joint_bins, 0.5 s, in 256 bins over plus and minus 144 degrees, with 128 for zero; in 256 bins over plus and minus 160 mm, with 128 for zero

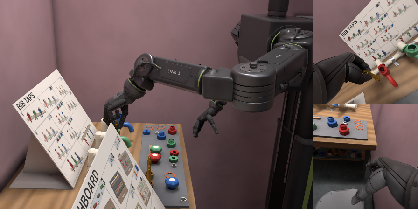R joints -54 2 10 136 24 -55 30, 207 -197 -25, -3 54 -84, 84 -45 -31, 81, tips 13 -10 103, 18 89 104, 3 90 105, -11 90 102, -24 88 86. L joints 78 50 -82 101 54 -65 53, 589 200 189, -1 -1 -100, -100 7 1, 3, tips 12 -31 104, 20 -49 105, 5 -46 105, -9 -36 47, -18 -34 43. Torso joints 758. Camera 573 1100 570, -11 -94 -33, -99 10 3

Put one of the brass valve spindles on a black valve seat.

128 128 128 128 128 128 128 255 128 128 128 128 128 128 128 128 128 128 128 128 128 128 128 128 125 127 125 127 127 131 2 128 128 128 128 128 128 128 128 128 128 128 128 128 128 128 129
